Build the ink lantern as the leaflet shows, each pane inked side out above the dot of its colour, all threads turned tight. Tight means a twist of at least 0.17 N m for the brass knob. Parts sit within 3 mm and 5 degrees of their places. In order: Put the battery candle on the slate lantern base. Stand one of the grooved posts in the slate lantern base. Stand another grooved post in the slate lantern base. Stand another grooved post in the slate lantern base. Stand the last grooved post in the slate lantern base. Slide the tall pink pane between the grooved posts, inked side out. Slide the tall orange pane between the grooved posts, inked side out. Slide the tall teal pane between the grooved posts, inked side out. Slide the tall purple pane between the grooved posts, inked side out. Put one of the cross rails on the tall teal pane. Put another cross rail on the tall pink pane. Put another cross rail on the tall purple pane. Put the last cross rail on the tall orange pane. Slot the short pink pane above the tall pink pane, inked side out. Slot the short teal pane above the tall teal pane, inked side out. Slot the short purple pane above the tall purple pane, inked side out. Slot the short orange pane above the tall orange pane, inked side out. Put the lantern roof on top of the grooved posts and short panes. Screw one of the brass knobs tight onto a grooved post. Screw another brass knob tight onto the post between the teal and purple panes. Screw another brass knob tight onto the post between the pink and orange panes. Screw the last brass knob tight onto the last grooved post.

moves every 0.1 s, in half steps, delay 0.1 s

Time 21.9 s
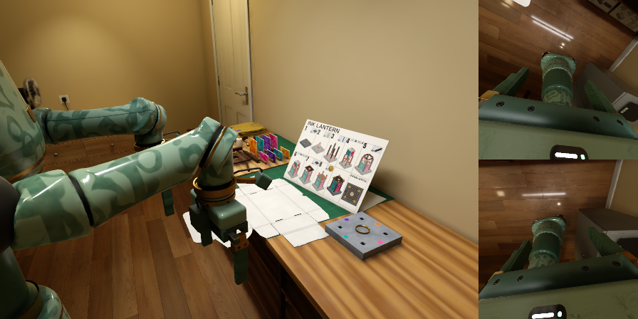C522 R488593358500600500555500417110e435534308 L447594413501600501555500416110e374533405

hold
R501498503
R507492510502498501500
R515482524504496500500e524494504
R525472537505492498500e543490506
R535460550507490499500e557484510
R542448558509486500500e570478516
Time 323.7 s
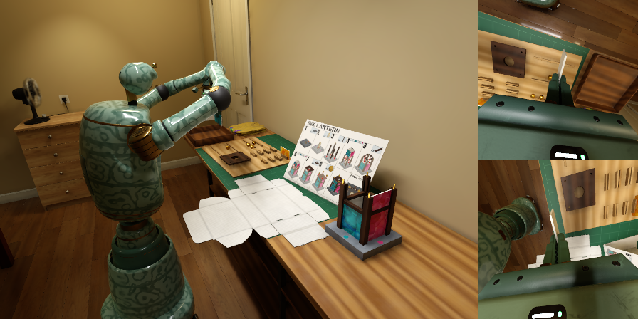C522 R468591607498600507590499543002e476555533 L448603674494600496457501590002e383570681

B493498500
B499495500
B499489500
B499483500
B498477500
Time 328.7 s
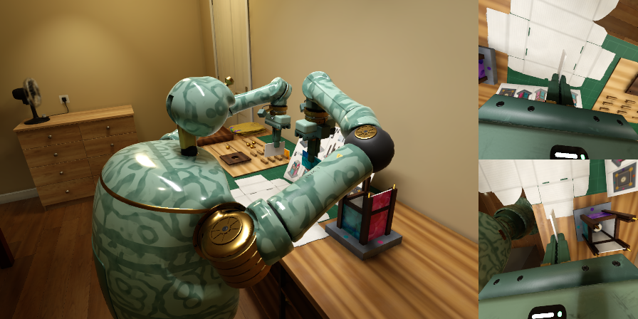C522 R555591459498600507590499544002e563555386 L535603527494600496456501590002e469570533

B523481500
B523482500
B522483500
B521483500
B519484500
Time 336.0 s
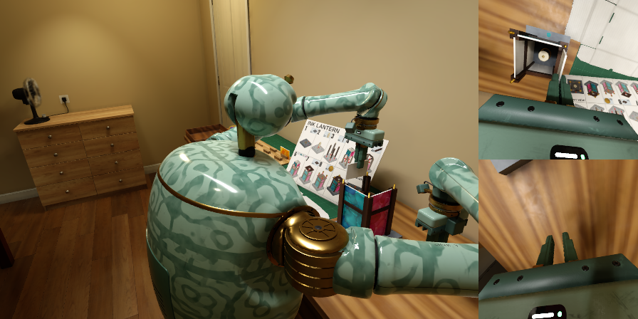C522 R619637404501600500596499529018e604586333 L591603471494600496457501590002e530565502

hold
R500498500
hold
L498502499
L499506497
L499508497
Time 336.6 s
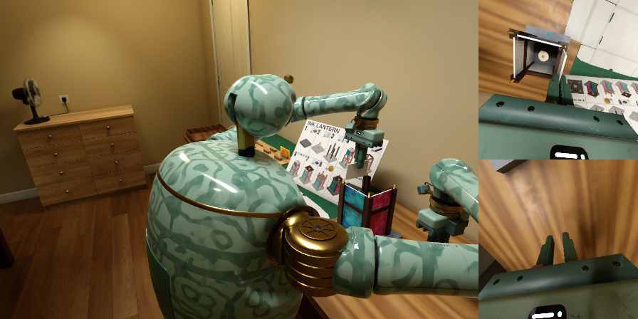C522 R619637404501600500596499529018e604586333 L591604470494600496457501590002e531565502

L500510500
L502508501
L502506501
L502506501
L500508500
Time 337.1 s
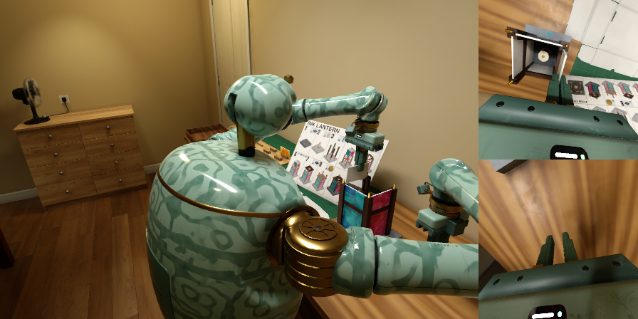C522 R619637404501600500596499529018e604586333 L592607471494600496457501590002e531567502

hold
hold
hold
L496502498502500495500
L495508498505500489500
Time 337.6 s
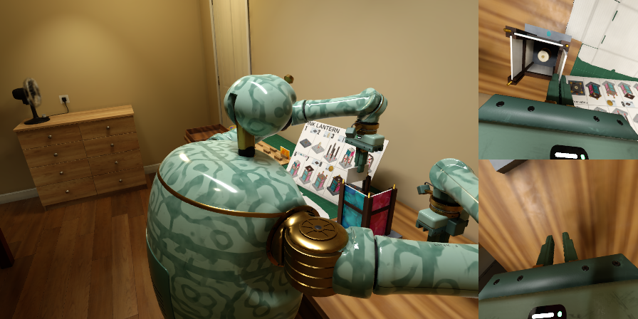C522 R619637404501600500596499529018e604586333 L592607471495600497457500590002e531567503

L493524497503500488500
L495538498501500492500
L496546498
L498544499
L498530499
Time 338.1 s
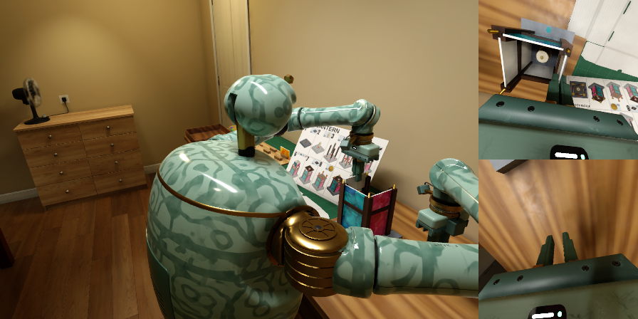C522 R619637404501600500596499529018e604586333 L591618470501600499457501590002e529575507

L498516499
hold
hold
hold
L498502499500500500513
hold
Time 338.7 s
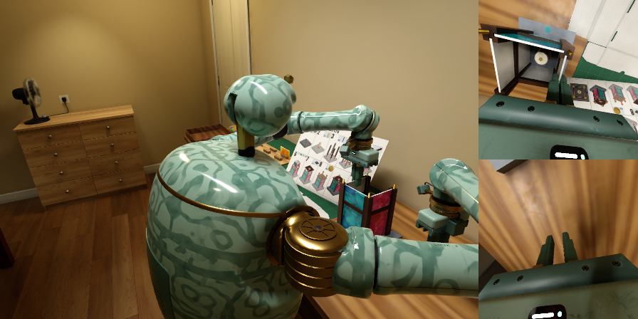C522 R619637404501600500596499529018e604586333 L591619470501600499457501590014e529576507

hold
hold
L500480500501500498540
L500450500501500498540
L495432496500500500515
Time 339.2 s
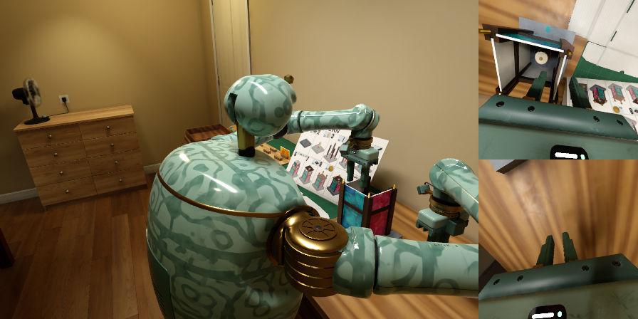C522 R619637404501600500596499529018e604586333 L591613470502600499457502590055e529573507

L486430492
L471456483502504501500
L450496474502508501500
L433534464500508500500
L424556460500510500500
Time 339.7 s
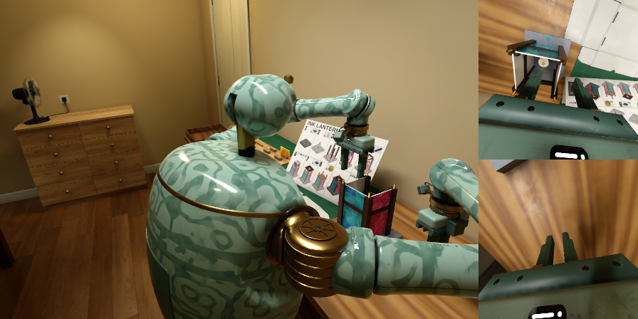C522 R619637404501600500596499529018e604586333 L581609465502600500461501592060e525568509

L418568457499510502500
L419570455499510502500
L428568459499510502500
L444564469499508502500
L463552479
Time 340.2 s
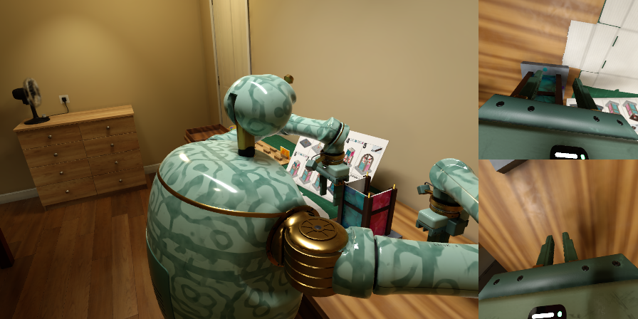C522 R619637404501600500596499529018e604586333 L563627454502600500470501595060e522577514

L481536489500502500500
L493520497
hold
hold
hold
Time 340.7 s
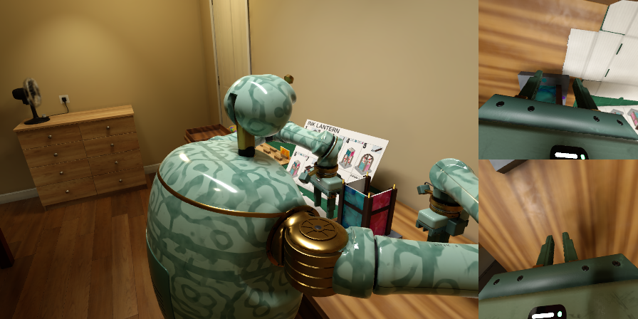C522 R619637404501600500596499529018e604586333 L561632453502600500470501596060e522581515

B498502500
B492507501
B484514502
B476521502
B469528502
B464532503
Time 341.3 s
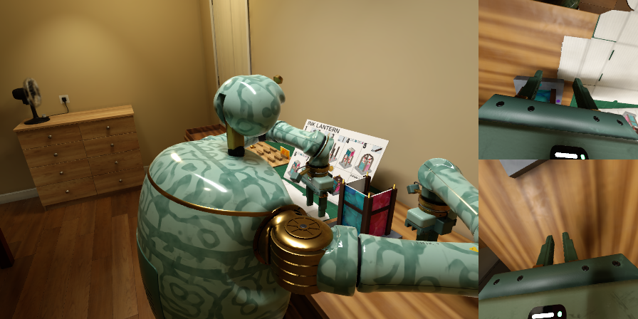C522 R609637407501600500595499530018e591586337 L550632456501600500470501595060e508581518

B461535504
B460536504
B462535504
B464532503
B468528503
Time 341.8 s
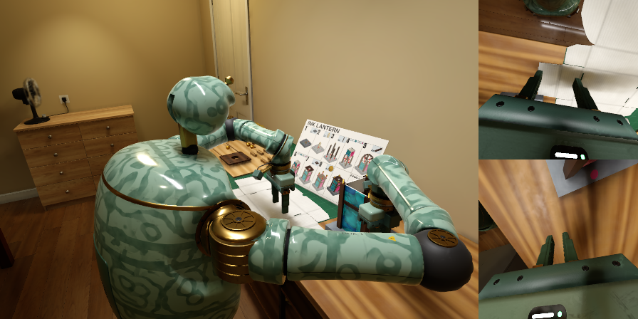C522 R582637416501600500595499531018e566586345 L522632463502600500469501595060e480581525

B476521502
B484514501
B493507501
B498505501
B500509501
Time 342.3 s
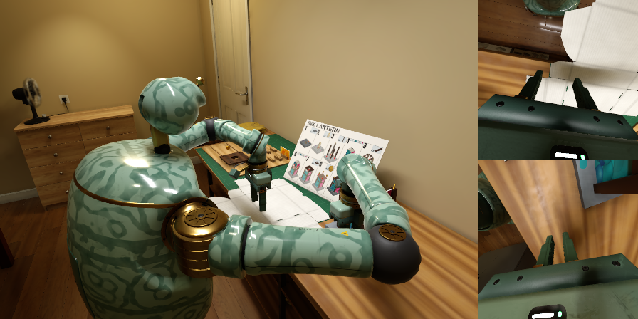C522 R569636419501600500595499532018e556586348 L510632467502600500468501595060e470581528

B500516501
B500522502
B500529502
B501536502
L497500501 B501542503
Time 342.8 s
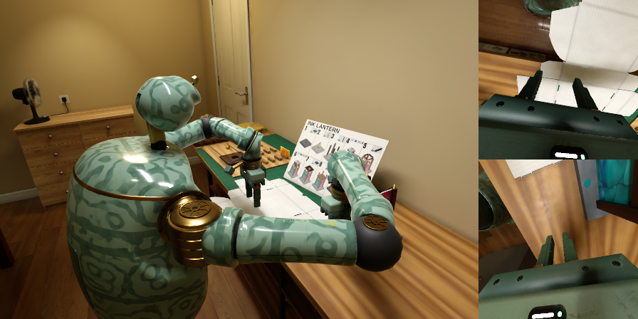C522 R563637432501600500595499532018e550586361 L503632479502600500467500595060e462581539

B500547504
B499552504
B499557504
B500561504
B500564504
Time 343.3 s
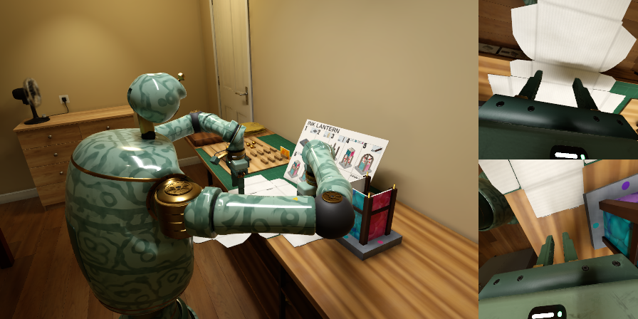C522 R550637455501600500594499533018e536586387 L489632501502600500466501594060e446581564

B500566505
B500568505
B499568505
B499568505
B500567505
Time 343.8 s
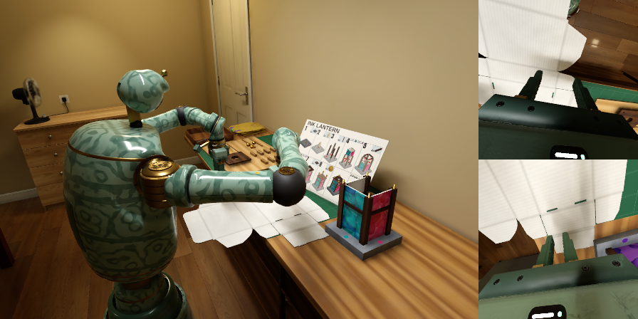C522 R531637489501600500594499535018e519586420 L470632534502600500464501593060e425581596

B500566505
B500563505
B500561504
B499558504
B499553504
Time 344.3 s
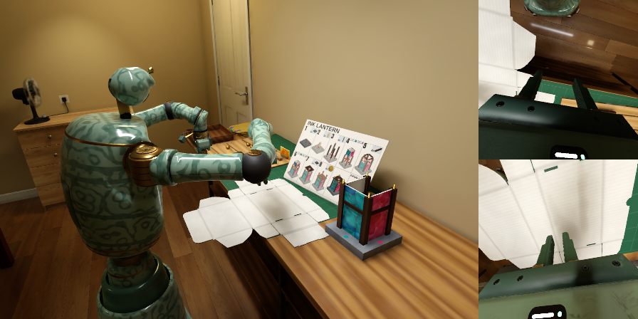C522 R513637520501600499593499537018e502586451 L451632564502600500463501593060e405581624

B500548504
B500543503
B500537503
B500530502
B500524502
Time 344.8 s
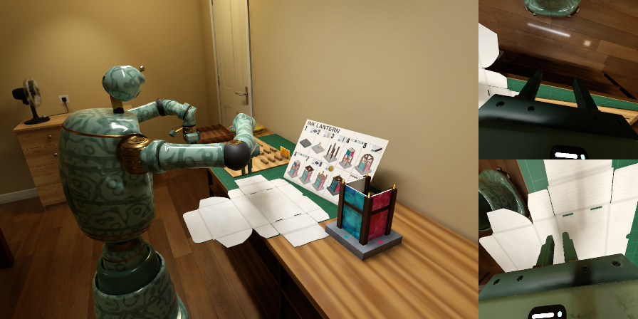C522 R500637541501600499593499538018e491586470 L437632584502600500462501592060e392581643

B500517501
B500510501
hold
B501500500
B503500500
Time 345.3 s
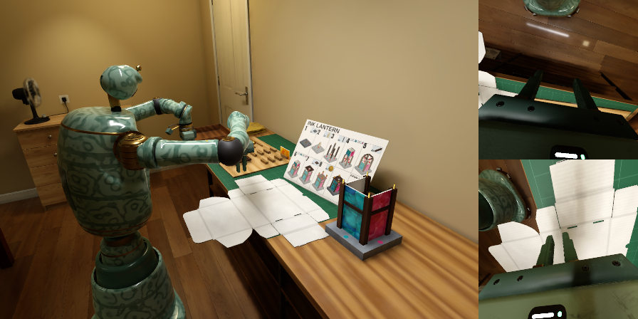C522 R496637547501600500592499538018e488586475 L433632590502600500461501592060e389581647

B505501500
B507501500
B509502501
B511502501
B512503501
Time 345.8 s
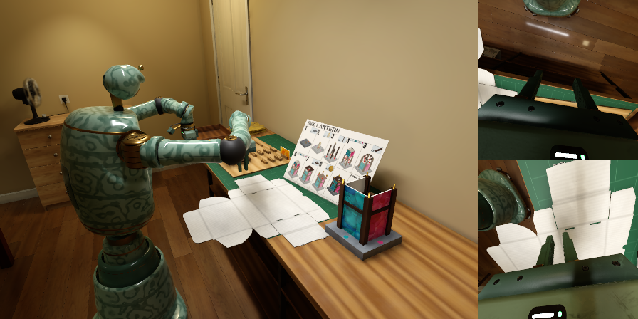C522 R499637549501600500592499538018e491586478 L436632592502600500461501592060e392581650

B514503501
B516503501
B517504502
B518505502
B519505501
